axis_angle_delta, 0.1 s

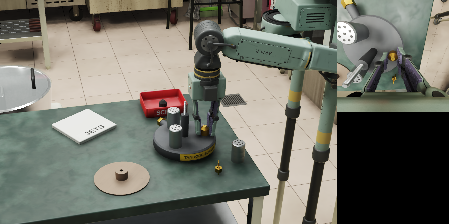R 529 342 57, 0 0 -100, -100 -6 0, 21. Base. Camera 784 1562 803, -11 -86 -49, -99 13 0

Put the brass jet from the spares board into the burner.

position: 0.0 0.0 -0.2; rotation: 0.00 0.00 -1.00 27.2; gripper: 0.0
